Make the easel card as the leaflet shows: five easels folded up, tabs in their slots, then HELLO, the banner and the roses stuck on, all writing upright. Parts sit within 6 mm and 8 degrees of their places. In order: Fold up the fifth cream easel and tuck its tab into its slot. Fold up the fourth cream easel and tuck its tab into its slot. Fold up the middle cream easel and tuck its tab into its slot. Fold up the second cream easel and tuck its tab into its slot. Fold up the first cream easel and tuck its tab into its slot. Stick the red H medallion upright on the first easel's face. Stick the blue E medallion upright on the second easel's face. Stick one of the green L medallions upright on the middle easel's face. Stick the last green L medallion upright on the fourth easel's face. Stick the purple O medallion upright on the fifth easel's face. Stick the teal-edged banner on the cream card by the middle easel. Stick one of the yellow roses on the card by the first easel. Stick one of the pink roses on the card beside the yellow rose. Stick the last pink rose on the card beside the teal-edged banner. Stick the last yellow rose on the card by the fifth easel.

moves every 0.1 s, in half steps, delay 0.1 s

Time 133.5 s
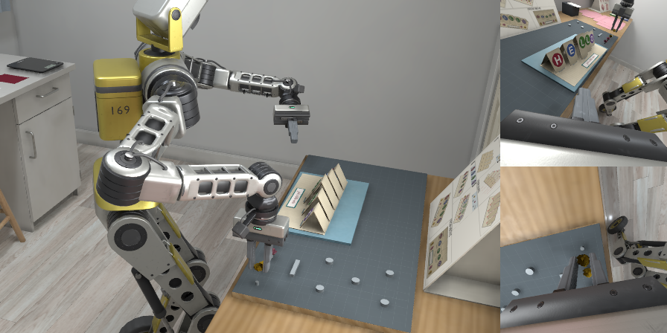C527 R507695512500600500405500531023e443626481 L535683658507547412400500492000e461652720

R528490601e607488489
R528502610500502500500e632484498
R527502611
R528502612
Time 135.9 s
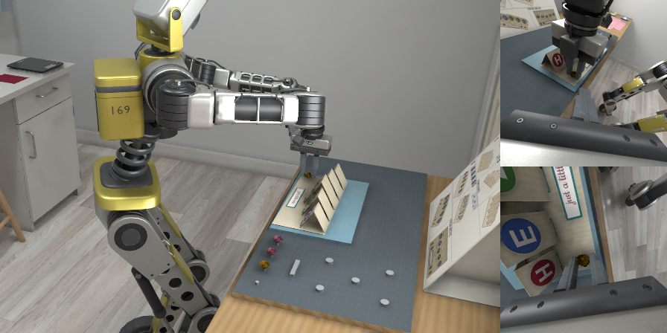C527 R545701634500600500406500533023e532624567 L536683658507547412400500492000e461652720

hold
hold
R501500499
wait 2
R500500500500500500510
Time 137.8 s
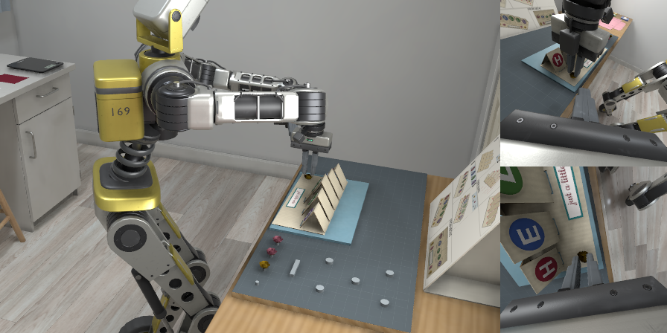C527 R545698634500600500406500533000e532621566 L536683658507547412400500492000e461653720

R500502500
R500506500
R500510500
R500510500
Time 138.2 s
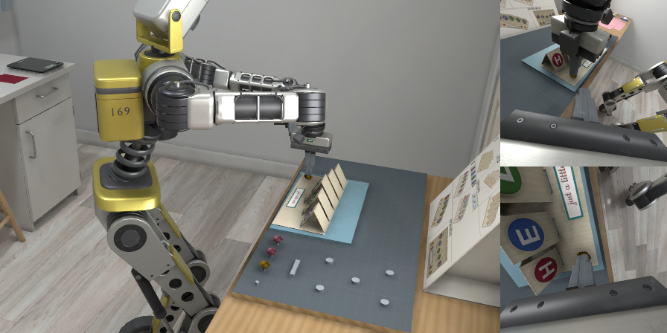C527 R545699634500600500406500533000e532621566 L536683658507547412400500492000e461653720

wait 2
R500502500
R498494496500500500537
R492472482
R488454461
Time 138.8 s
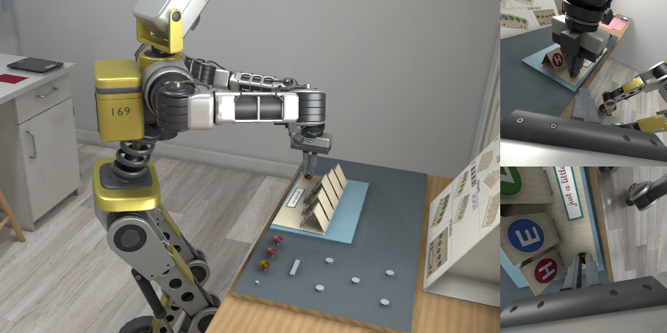C527 R545697632500600500406500533037e533620564 L536684659507547412400500492000e461653720

R477466428
R468488406
R463500393
R463500391
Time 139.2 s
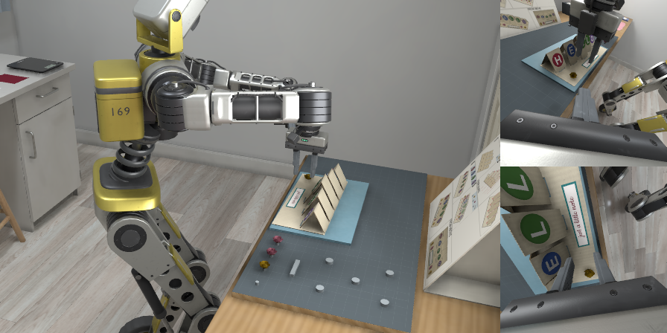C527 R538693614501600500406500533037e533615545 L536683658507547412400500492000e461653720

R463500391
R462502392
R462502392e462492395
R463500391e452492397
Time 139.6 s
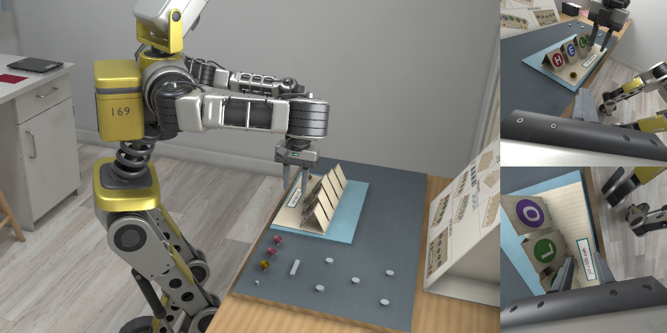C527 R531693594501600501406500533037e529614528 L536683658507547412400500492000e461653720

R465500392
R465502392
R466502391
R469500390
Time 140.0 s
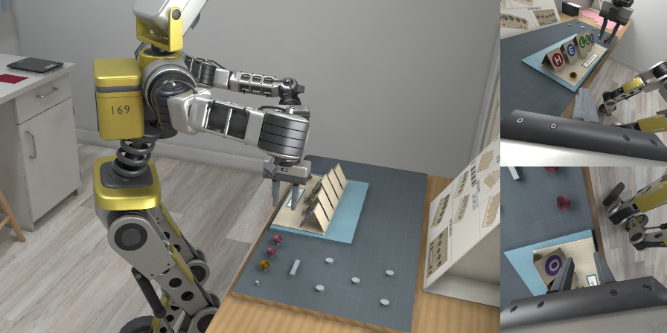C527 R522693567501600501406500533037e510615499 L536684658507547412400500492000e461652720

R472498390499498501500
R475500390499496501500
R479506392
R482514403500498500500
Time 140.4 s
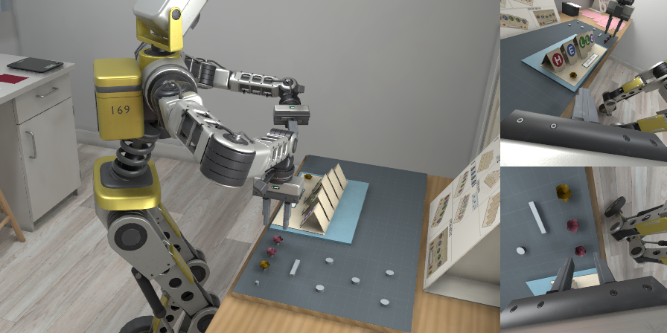C527 R517693547500600501405500531037e489619485 L536683658507547412400500492000e461652720

R490524438
R497530475
R501520493
hold
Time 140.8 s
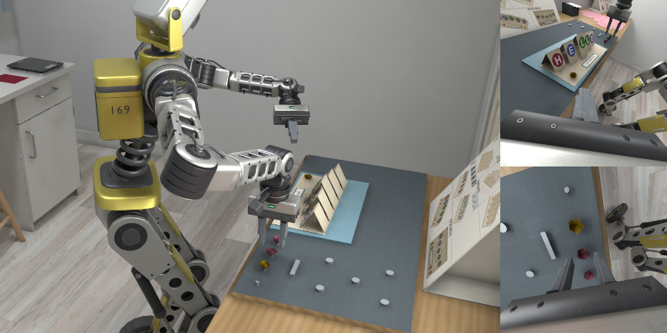C527 R515698536500600501405500530037e473622480 L536684658507547412400500492000e461652720

R500500500
hold
hold
hold
R499514499499500501500
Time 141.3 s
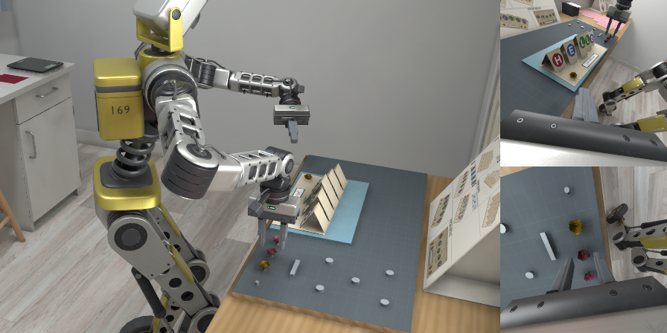C527 R515698535500600501405500531037e473622480 L536683658507547412400500492000e461652720

R499526499
R499524499
R500514500
hold
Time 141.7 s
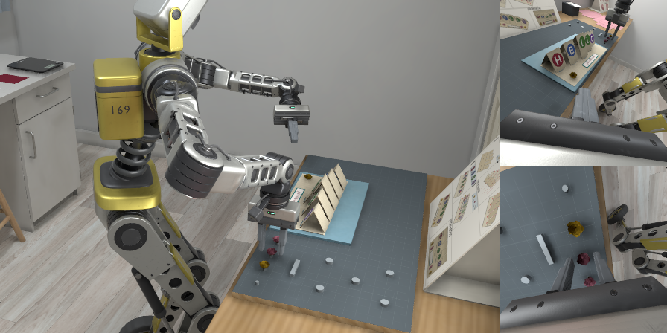C527 R515702535499600500405499531037e475622481 L536683658507547412400500492000e461652720

hold
R500500500499500499482
hold
hold
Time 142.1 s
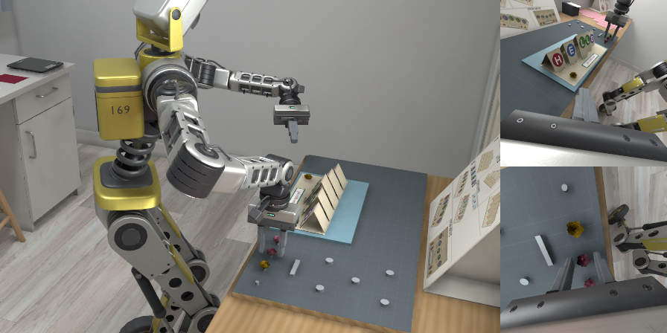C527 R515702535500600500405500531032e475622481 L536683658507547412400500492000e461652720

hold
R500498500
R500484500
R502468504
R505452524
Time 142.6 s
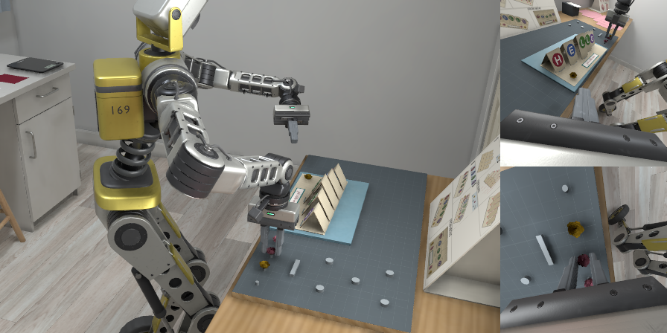C527 R515700535500600499405500531022e474622480 L536683658507547412400500492000e461652720

R514448549
R523466577
R531490598
R532502608
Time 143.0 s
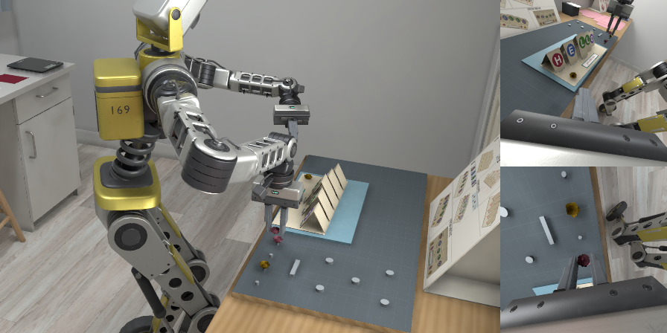C527 R518692545500600499405501531022e485620483 L535683658507547412400500492000e461652720

R531504610
R531502610503502500500
R531502610
R531502610e579492603
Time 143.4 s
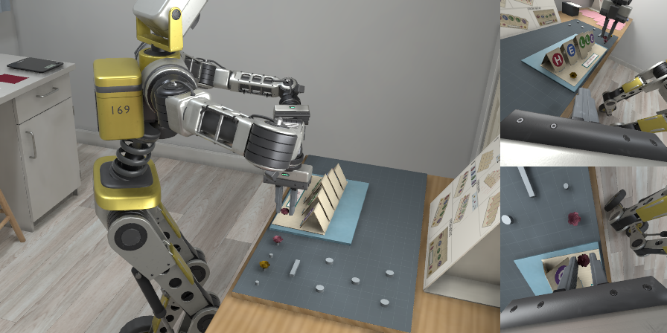C527 R525692568500600499405500531022e512617501 L536683658507547412400500492000e461652720

R531502610
R532500608
R532502608
R532502608500502500500
